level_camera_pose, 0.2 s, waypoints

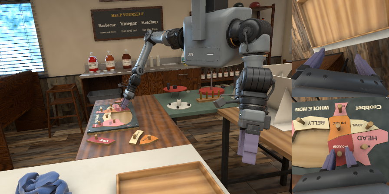R -202 440 1429, -50 85 -17, -33 0 94, 32. L 250 314 489, -22 93 -30, 29 35 89, 94. Base. Camera 487, -2 26 97, 100 7 0
R449610607450585483467500594032 L563579372478593470529535589094 B500500500

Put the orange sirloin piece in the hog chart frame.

hold
